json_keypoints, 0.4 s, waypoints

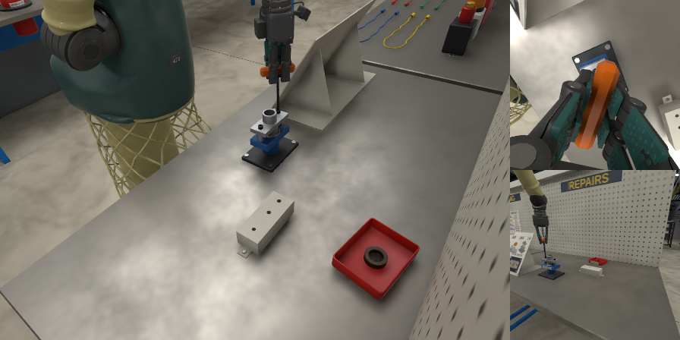R 605 -34 1082, 0 0 -100, 75 -66 0, 16. Base. Camera 1014 -677 1458, -46 58 -67, 82 57 -6
{"arm": {"points": [604.6, -33.6, 1202.1, 591.0, -21.9, 1082.1, 618.3, -46.0, 1082.1]}, "base": [0.0, 0.0, 0.000]}

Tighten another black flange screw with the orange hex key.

{"arm": {"points": [605.2, -34.4, 1206.1, 594.5, -34.9, 1086.2, 614.4, -33.2, 1086.1]}}
